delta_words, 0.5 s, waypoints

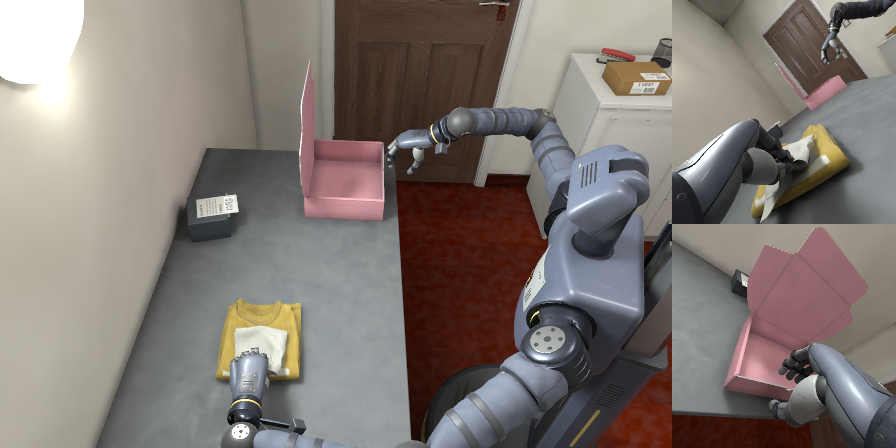R 193 913 1156, -16 98 6, -91 -17 37, 39, tips 15 20 124, 21 74 125, 4 74 125, -13 75 122, -28 76 109. L -153 1024 595, -2 76 65, 1 65 -76, 0, tips 13 -40 125, 21 -49 125, 4 -50 126, -13 -47 122, -27 -49 109. Base. Camera 1879, 1 70 71, 100 -1 0

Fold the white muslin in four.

R right 0 close 1t500500500i500499500m500499500r500500500l500500500 L right 1 up 3 away 2 cw 1t504479492i499511496m501506497r500500500l500499500 B500500500
